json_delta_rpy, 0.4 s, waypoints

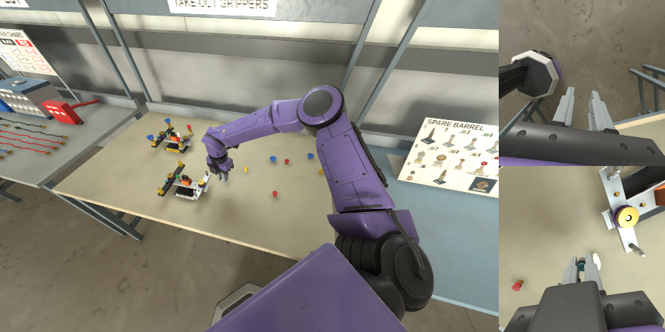R 552 -159 101, 0 -1 -100, 87 49 -1, 13. L 351 429 221, 0 0 -100, 96 27 0, 26. Base. Head -30 48. Camera 118 -39 669, 58 -33 -75, -50 -87 0

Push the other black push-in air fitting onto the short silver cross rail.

{"right": {"position": {"x": 10.5, "y": 97.4, "z": 34.8}, "rotation": {"roll": 0.3, "pitch": -0.2, "yaw": 13.9}, "grip": 0.00}, "left": {"position": {"x": -0.1, "y": 0.0, "z": 0.0}, "rotation": {"roll": -0.1, "pitch": 0.0, "yaw": 0.0}}}
